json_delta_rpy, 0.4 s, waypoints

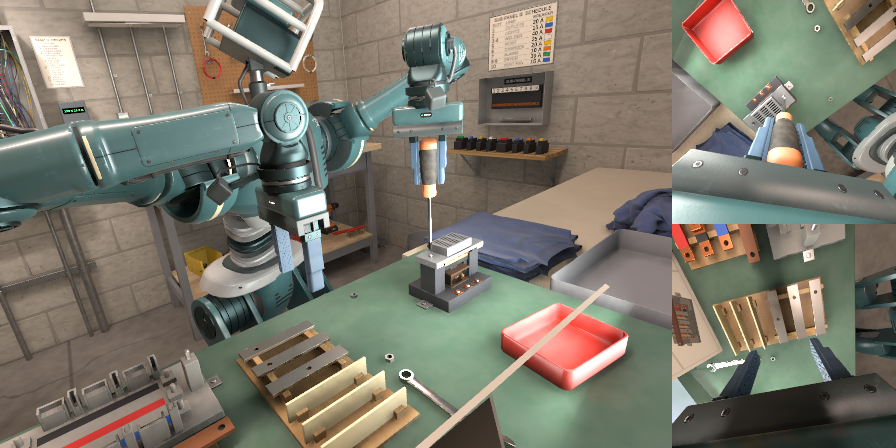R 308 -241 172, 0 0 -100, -95 32 0, 70. L 386 32 247, 0 0 -100, -95 -30 0, 29. Base. Camera 643 -582 401, -58 75 -33, 81 58 -10

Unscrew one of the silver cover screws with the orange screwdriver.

{"right": {"position": {"x": 0.4, "y": 0.3, "z": 0.1}}, "left": {"position": {"x": 2.8, "y": 0.0, "z": 0.9}, "rotation": {"roll": -0.1, "pitch": 0.0, "yaw": -53.6}, "grip": 0.00}, "base": {"forward": -0.1, "left": -0.1, "turn_left": 0.0}}
